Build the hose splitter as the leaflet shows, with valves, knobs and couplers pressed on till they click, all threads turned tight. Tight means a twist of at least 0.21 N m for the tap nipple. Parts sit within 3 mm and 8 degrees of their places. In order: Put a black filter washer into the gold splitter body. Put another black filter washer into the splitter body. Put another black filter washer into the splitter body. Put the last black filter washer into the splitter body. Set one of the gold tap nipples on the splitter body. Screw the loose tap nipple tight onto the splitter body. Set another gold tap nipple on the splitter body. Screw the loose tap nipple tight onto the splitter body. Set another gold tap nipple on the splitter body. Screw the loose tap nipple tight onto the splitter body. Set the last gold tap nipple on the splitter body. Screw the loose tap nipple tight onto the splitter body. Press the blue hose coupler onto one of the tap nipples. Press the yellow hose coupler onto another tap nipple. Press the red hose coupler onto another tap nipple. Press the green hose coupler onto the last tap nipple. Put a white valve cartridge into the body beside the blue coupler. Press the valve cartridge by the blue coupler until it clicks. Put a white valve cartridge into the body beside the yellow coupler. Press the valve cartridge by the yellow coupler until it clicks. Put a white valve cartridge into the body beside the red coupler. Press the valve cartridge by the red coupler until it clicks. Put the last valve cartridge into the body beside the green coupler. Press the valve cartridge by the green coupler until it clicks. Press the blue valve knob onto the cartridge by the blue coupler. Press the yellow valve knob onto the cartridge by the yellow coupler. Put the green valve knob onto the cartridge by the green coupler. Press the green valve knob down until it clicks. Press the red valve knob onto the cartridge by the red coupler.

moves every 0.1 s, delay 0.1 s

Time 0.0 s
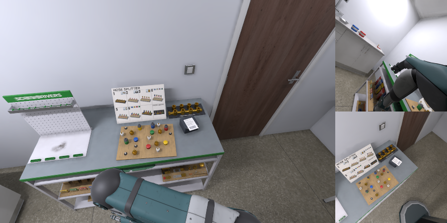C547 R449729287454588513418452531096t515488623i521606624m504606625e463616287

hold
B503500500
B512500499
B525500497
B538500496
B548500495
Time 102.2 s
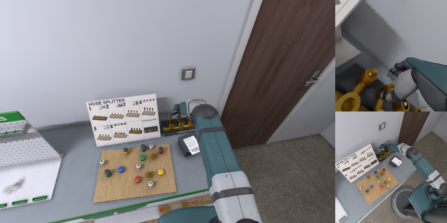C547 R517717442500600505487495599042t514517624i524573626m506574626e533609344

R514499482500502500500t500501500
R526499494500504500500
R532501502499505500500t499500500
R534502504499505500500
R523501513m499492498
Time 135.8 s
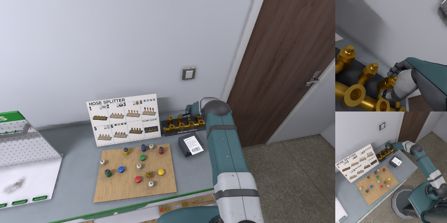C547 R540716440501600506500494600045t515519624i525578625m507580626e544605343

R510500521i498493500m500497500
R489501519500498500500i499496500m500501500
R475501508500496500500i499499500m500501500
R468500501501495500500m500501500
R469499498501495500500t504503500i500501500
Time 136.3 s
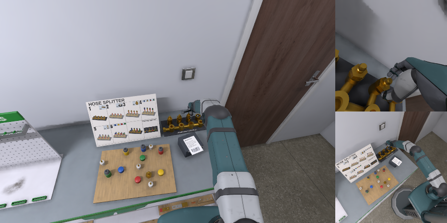C547 R541717446500600505500495600042t512517624i524574625m506574625e544612345

R479500488t504505500
R494501477t502503500
R512500480500502500500t500501500
R526499492500504500500
R533500499499506500500t500499500
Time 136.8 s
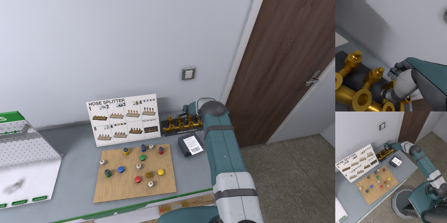C547 R534716440500600506496494600040t515520624i524574625m507576626e541605344

R535501501499506500500m498492499
R525501510m499492498
R510500521i499492499m500498499
R489500519500498500500
R475501509500496500500i500499500m500501501
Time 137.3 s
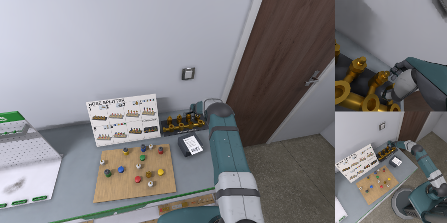C547 R545717445500600505503495600040t515519624i524575625m506573625e546610345

R468500501500495500500
R468499497501495500500t503503500i500501500
R479500488t504505500
R495501477t501503500
R512500480500502500500t500501500
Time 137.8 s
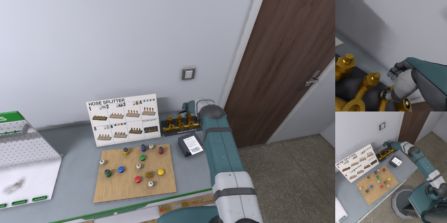C547 R533717444500600506495494600040t515519624i524574625m506574626e541610344

R525499492499504500500
R533501499499506500500
R536501499499506500500m499492498
R526500497m499492498
R513500498500502500500i498492500m500497499
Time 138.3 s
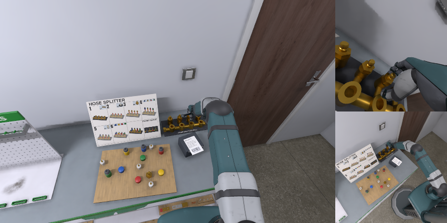C547 R543717440500600506502494600044t515520624i526581626m506576626e545605343

R502500499i498492500m500501500
hold
Ri499493499
Ri500494499
hold
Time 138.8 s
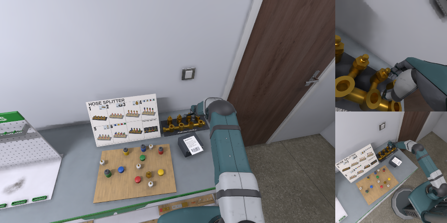C547 R546717439500600506503494600040t515520624i523575626m506574625e546605344

R500500501i501495499
R500500512
R498500523
R487501520500498500500i500501500
R475501508500496500500i500504501
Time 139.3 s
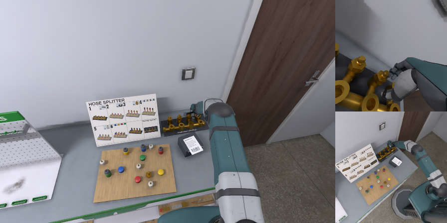C547 R546717444500600505503495600038t515520624i524570625m506575625e546610345

R467500501500495500500
R467499499500495500500
R478499489501496500500t503504500i500501500
R493500477
R510499479500502500500
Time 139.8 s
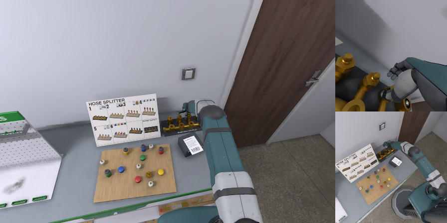C547 R533717444500600505496495600040t515519624i524574626m506575625e541610344

R524500491499504500500
R532501499499505500500
R536501501499506500500m498492499
R527501509m499491499
R513501520i498493499m500497499
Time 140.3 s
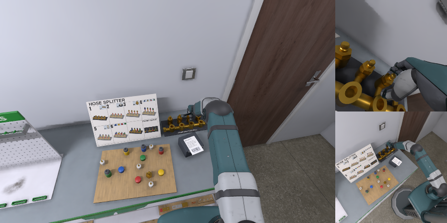C547 R543717440500600505501495600044t515520624i525581626m506576625e545605343

R491501519500499500500m501500500
R475501509500496500500i500499500m500501500
R468499501501495500500
R468499499501495500500m500501500
R478500490
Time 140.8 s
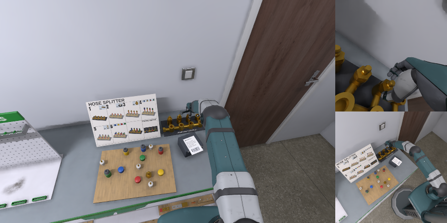C547 R538717446500600505498495600043t513516624i524574625m506574625e542612345

R493501478
R511499479500502500500
R524499490500504500500
R532501499499505500500i500501500
R536501501499505500500m498492499
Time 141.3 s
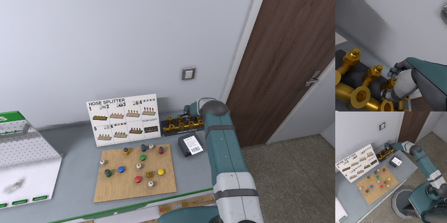C547 R536717440500600506498494600043t515519624i524574625m508581626e542605344

R527501509499504500500i499497500m498491499
R512500520i498493500m499497500
R491501519500499500500i499496500
R476501509500496500500i500499500m500501500
R469500501501495500500
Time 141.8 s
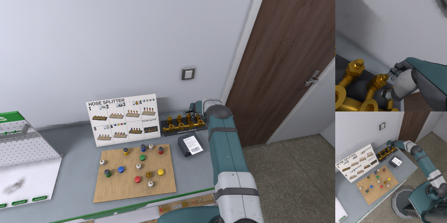C547 R544717446500600505502495600039t515520624i523574626m506573625e545612345

R467499499501495500500
R477500489
R492500478500499500500
R506499479
R513499491500502500500
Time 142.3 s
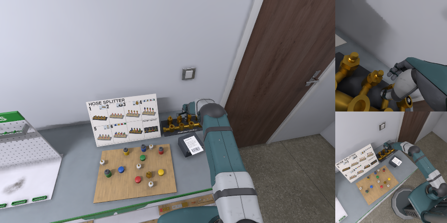C547 R533717441500600505496495600040t515519624i524574626m506574625e541607344

R510501499
R508501501m499497499
R507500505m499496499
R507501510
R512502509500502500500m498495499
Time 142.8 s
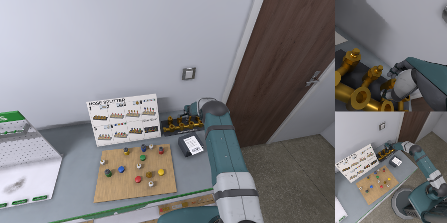C547 R535717440500600506497494600041t515520624i524574626m508577626e542606344

R517502503501502500500
R511501499502497497500m499498500
R503500499502491492500m500501501
R499500500501488490500
R499501500501487489500m501501500
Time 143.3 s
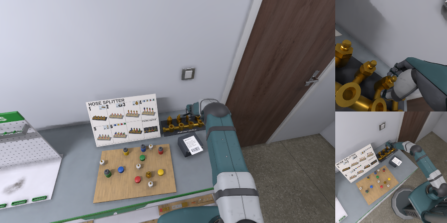C547 R540718442505600508492493599040t515520624i524575626m506573625e543608345

R499501499502487489500
R498500498503487489500
R498500498503488489500i500499499
R498500499503488490500
R499500500503492493500
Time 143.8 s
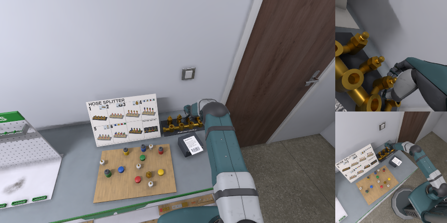C547 R540718442522596514468493595040t515520624i524574625m507574625e542607344

Ri500501500
hold
hold
R500501499502495496500
R499501498504490491500
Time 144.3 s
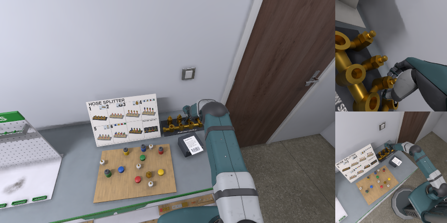C547 R539718442527594519461493592040t515520624i524574625m507574625e541607344

R499501498506488488500
R499501498507488488500
R499501498508489488500
R499501497507490489500
R499501498505494493500
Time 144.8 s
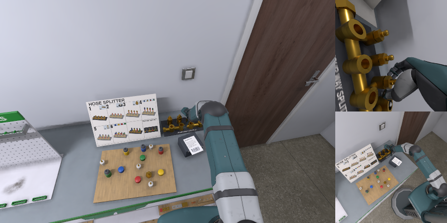C547 R540718442539585535443493582040t515520624i524574625m507575625e540607344

hold
hold
Rm500498499
Rt500505500i500496501m500499500
hold
Ri500495500
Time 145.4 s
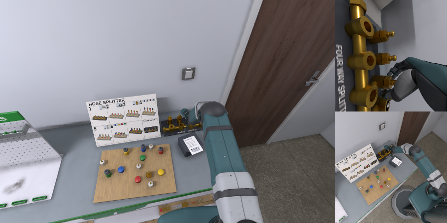C547 R540718442542581541438493578037t516522624i524573626m507576626e540607344

Rt500504500i500499500
Rt500504500
hold
Rt499504500
hold
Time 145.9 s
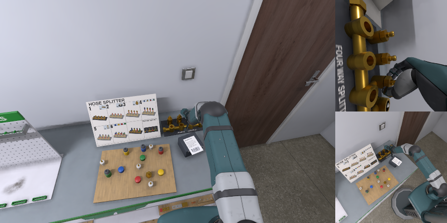C547 R539718442542581541438493578031t515528625i524572626m507576626e540607344

Rt500500499i500497499m500498499
Rt502515495i499489497m500491497
Rt504530488i498482495m499483494
Rt505539481i497477493m499478492
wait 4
R500499500496504505500
R501498501493509510500
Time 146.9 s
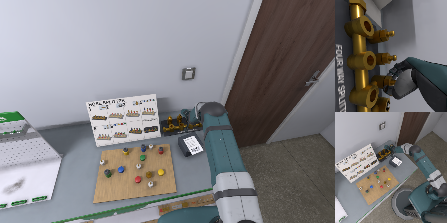C547 R539718442542581540438493579025t515531623i524570625m506573625e540607344

R502497501492512513500
R502497501492513513500
R502497501493513513500
R502497501494513512500t509537481m500482493
R502497501495514512500
